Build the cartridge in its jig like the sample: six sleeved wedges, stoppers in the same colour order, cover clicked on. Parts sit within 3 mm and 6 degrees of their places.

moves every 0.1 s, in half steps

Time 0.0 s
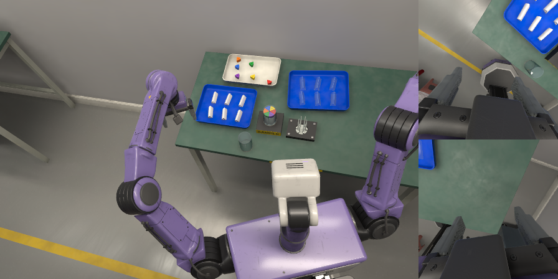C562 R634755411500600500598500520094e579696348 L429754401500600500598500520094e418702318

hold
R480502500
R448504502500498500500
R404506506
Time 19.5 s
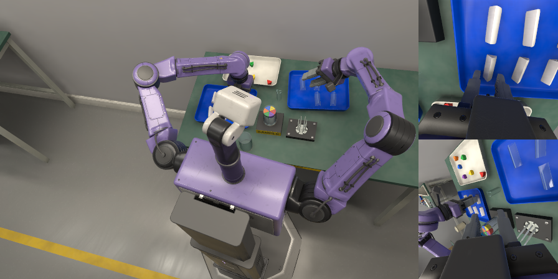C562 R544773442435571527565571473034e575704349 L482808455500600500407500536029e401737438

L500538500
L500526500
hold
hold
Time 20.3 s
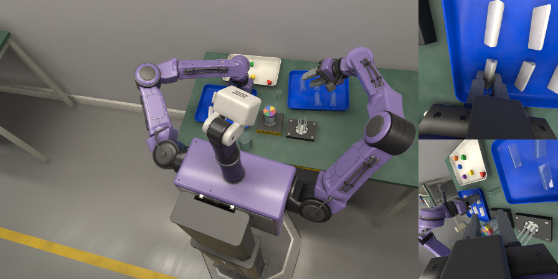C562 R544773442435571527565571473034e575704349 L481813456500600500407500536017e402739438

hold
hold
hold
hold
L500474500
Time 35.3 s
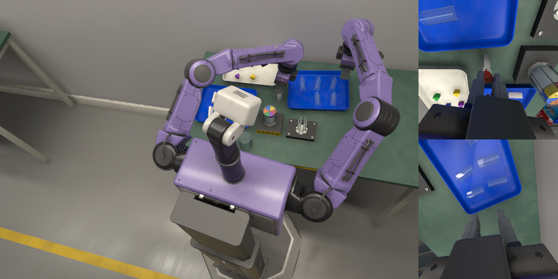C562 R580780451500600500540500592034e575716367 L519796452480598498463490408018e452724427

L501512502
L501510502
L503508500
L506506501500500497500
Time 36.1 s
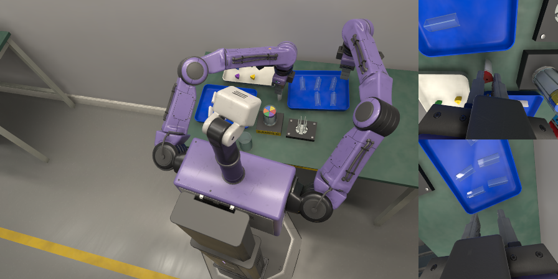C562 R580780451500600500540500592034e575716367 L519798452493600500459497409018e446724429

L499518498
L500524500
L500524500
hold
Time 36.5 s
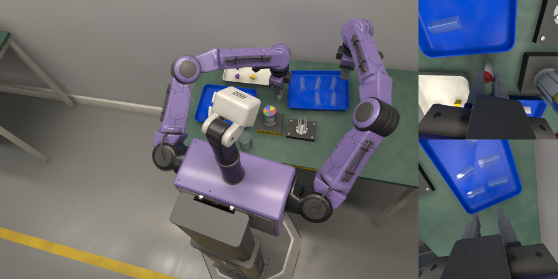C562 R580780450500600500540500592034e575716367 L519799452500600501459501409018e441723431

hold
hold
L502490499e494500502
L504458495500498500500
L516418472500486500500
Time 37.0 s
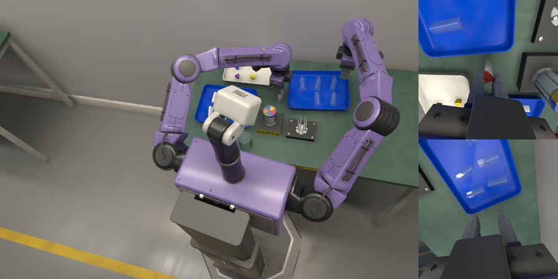C562 R580780451500600500540500592034e575716367 L519798452500600501459501409018e440722431

L528390445500474500500
L542388414500462500500
L553402398498454501500
L560422388498446501500e550450428
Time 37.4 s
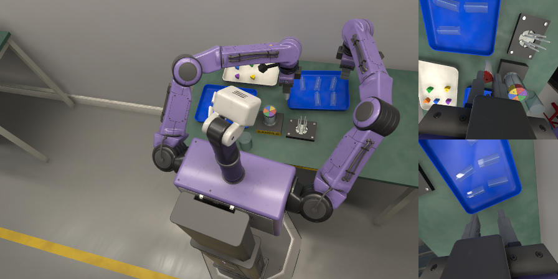C562 R580780451500600500540500592034e575716367 L527778438500600501481501402018e444712422

L562440381498444501500e555460424
L564458377500442500500e557468423
L561476379500444500500e557478423
L551496402500454500500e549488439
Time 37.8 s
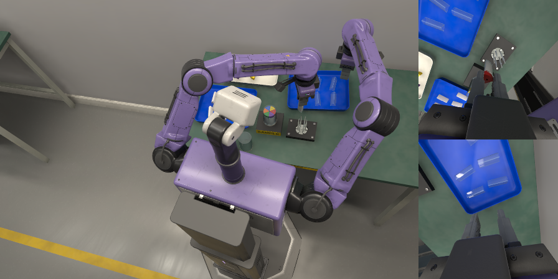C562 R580780451500600500540500592034e575716367 L537771417499600501515501401018e454706409

L536514432500466500500
L520516464
hold
hold
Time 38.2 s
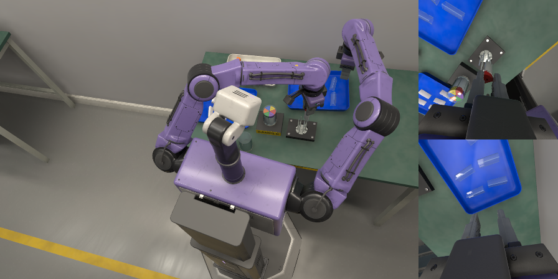C562 R580780451500600500540500592034e575716367 L541773411499600501526501403018e459705403

hold
L500508500499500498500
L501516502500500497500
L501522502
L498520501
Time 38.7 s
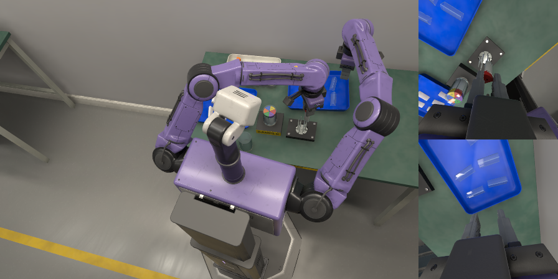C562 R580780451500600500540500592034e575716367 L541775411500600501526501403018e458705404

L500514500
hold
hold
hold
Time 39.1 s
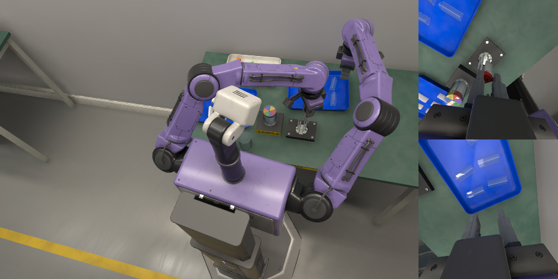C562 R580780451500600500540500592034e575716367 L541777411501600501526501403018e459706404

L499518498
L499536498
L497556500
L498562501
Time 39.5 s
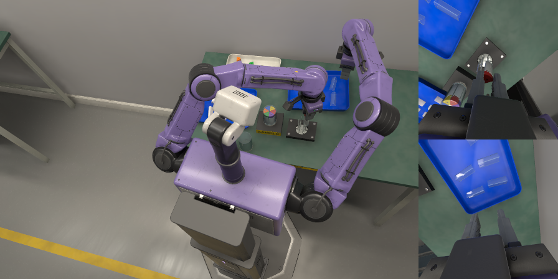C562 R580780451500600500540500592034e575716367 L541783411500600501525501403018e459707404

L498558501
L500548500
hold
L500514500
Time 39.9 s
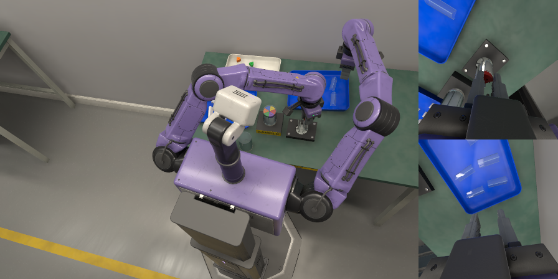C562 R580780451500600500540500592034e575716367 L541790411501600501525501403018e461709405

hold
hold
hold
R500500500500500500496 L500498500500498500516
hold
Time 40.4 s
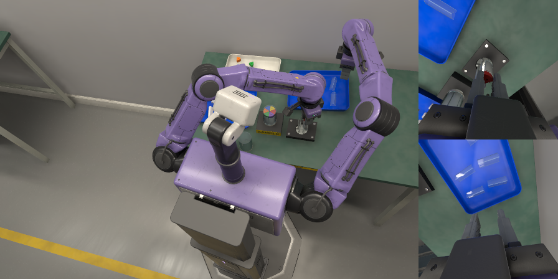C562 R580780451500600500540500592031e575716367 L541791411501600501526501403028e461709405

hold
hold
R498502501500496500500 L498496501499500498500
R488508507500480500500 L490478510496496495500
R474516515500458500500 L477460523495488491500e455480520
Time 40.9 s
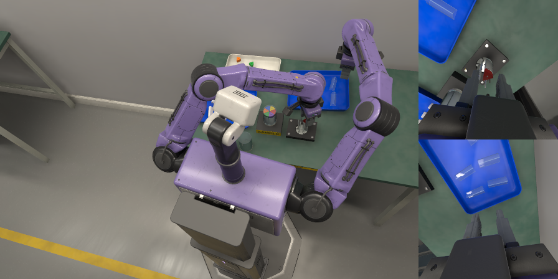C562 R580780451500600500537500593030e575717368 L541790411501600500527500404034e460708406

R454528526500430500500 L452456552490474480500
R440536534500410500500 L429464578482462471500
R431542538500396500500e494542538 L411472597476452466500
R428544541500390500500e491546540 L406474604472450464500
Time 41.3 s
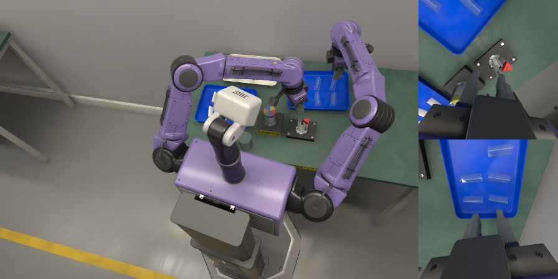C562 R571786456500600500491500600030e574722373 L531783422517598494544487411034e443703413

R429546540500390500500e485548542 L406474604470450465500
R429546540500390500500e477550543 L404474602466450466500
R429546540501390502500 L404474602463452468500
R428546541501390502500 L404474605460452468500
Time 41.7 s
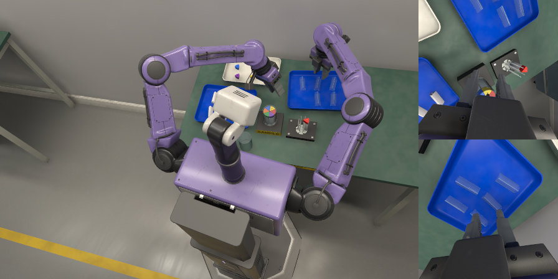C562 R561793462500600499438501579030e570730381 L517779438537592485560464429034e416707422

R429546540503390500500 L404474605457454470500
R434548539503394500500 L407474602457458470500
R446550532502412499500 L417476589460464475500
R462550522500436500500 L434482571468472482500
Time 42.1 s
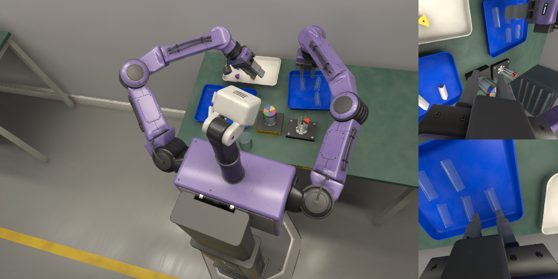C562 R548802469500600500402500521030e564739387 L499774457560576475566435462034e397717426

R479536512500464500500 L459488545479484489500
hold
hold
hold
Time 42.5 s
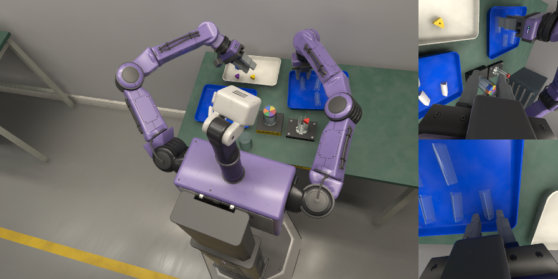C562 R545807471500600500400500505030e562742389 L493773463566570473565429473034e393721427

hold
hold
R500516500
R500532497
R500544497
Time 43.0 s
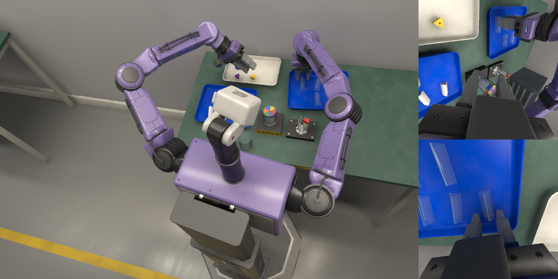C562 R545809471500600500400500505030e562743389 L493773463565571473565429473034e393721427

R502540499
R500528500
hold
hold
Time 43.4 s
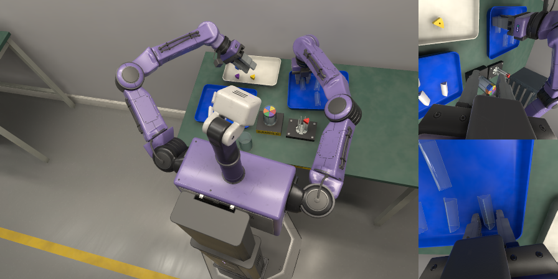C562 R545814471500600500400500505030e562745390 L493773463565571473565429473034e393720427

hold
R499500498500500500486
hold
hold
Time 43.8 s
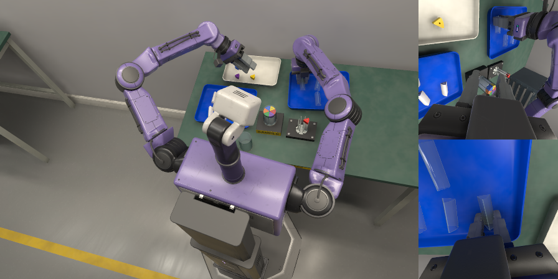C562 R545814471500600500400500505021e562745390 L493773463565571473565429473034e393720427

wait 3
R500468500501502502500
R498438497501508504500e508476491
R483420488504536515500e527458476
R468426475506570528500e547450463 Le497506502
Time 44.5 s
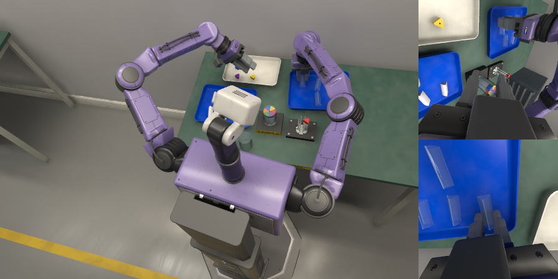C562 R544806470498600501401497511021e564741388 L493773463565571473565429473034e393721427

R456440466503596540500
R449454461498610550500
R448464459490614556500
R445466459484614558500
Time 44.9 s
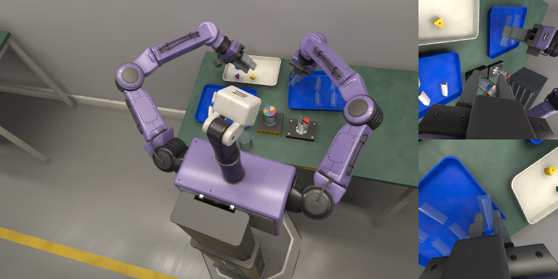C562 R536797464475596510428475564021e574732379 L493773463565571473565429473034e392721427

R445466459477610561500
R445464459469606565500 L503498498
R447462458462602568500e550490444 L523494490
R449462461457596569500e547494446 L545492480
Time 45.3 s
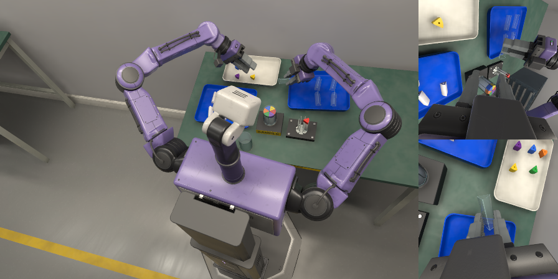C562 R527791457451585520491473596021e582728369 L494772463566570473565429473034e393721427

R457466465459582562500 L574492468
R468474472464564551500 L592498462501500502500
R478484482477538533500 L590514463
R488494491488518517500 L575532470
